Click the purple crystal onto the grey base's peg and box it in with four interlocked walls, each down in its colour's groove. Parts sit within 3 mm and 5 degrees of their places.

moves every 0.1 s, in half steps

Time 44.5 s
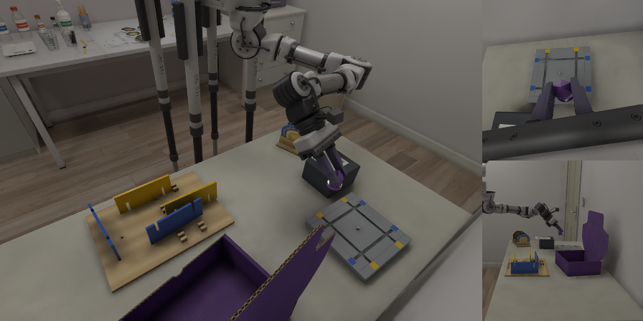C542 R560610358551570450430500429026e592585452

hold
R505502498
R523512483500508500500e512478519
R548524469501514503500e515474529
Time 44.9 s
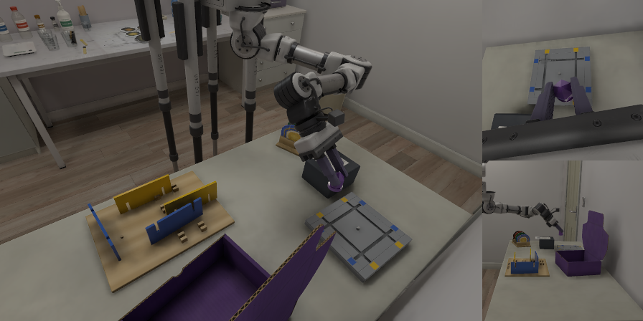C542 R562611357550570449428501430026e592583454

R569536458503520503500e516494538
R574548451503524503500
R563564458503522503500
R545572472501516503500
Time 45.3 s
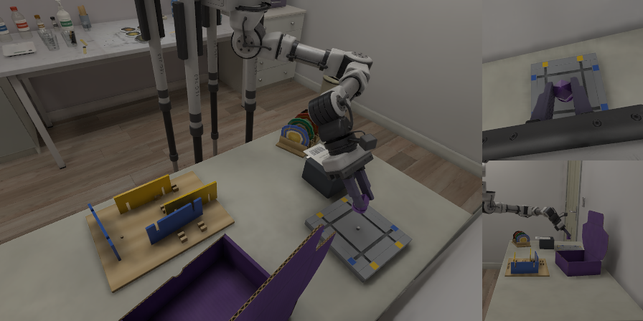C542 R576621347540572444419500442026e595585460

R525564486
R510548495
R503526499
hold
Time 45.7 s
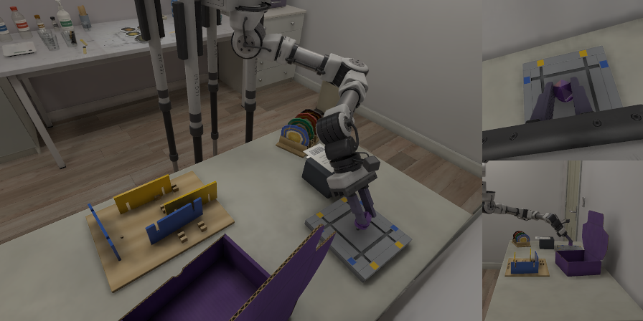C542 R580631345538572443417500445026e594591462

hold
hold
R497510501
R497520501
R499522502
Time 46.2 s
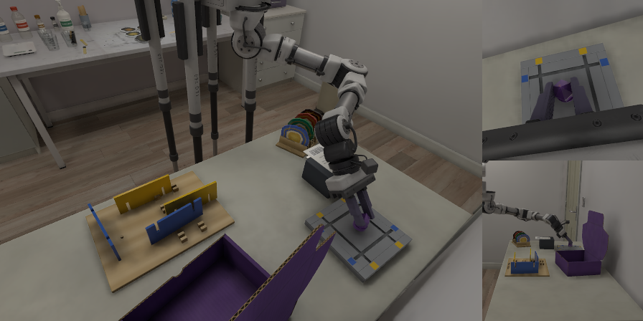C542 R579634346538573443417500445026e594592462

R500518500
R500516500
R500516500
R500516500
